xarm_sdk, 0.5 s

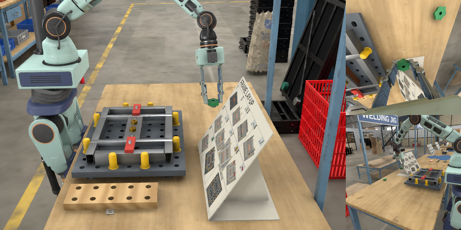R 615 -162 975, 7 -32 -94, 99 14 2, 41. Base. Camera 465 -1492 1523, 0 91 -42, 100 -1 -2
arm.set_servo_cartesian([614.9, -161.9, 974.8, 178.7, 19.2, 97.7])
arm.set_gripper_position(255)
base.move(0.0, 0.0, 0.0)

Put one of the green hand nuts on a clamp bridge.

arm.set_servo_cartesian([472.2, -129.6, 986.5, 180.4, 18.4, 71.3])
arm.set_gripper_position(190)
base.move(-0.1, -0.2, 0.0)
